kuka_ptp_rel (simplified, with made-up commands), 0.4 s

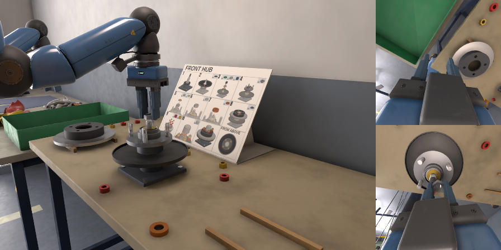R joints 0 16 97 0 -113 -23, 521 -215 170, 0 0 -100, 38 -92 0, 26. L joints 25 9 110 0 -110 0, 461 395 186, 14 7 -99, 42 -91 0, 46. Torso joints 837. Base. Camera 118 -850 341, 62 74 -26, 76 -65 -2

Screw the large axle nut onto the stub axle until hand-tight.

R: PTP_REL {A1 -2.02, A2 1.08, A3 -2.12, A4 0.03, A5 0.85, A6 -20.02}
R: GRIP(0.0)
L: PTP_REL {A1 0.05, A2 0.05, A3 -0.12, A4 0.03, A5 0.04, A6 -0.04}
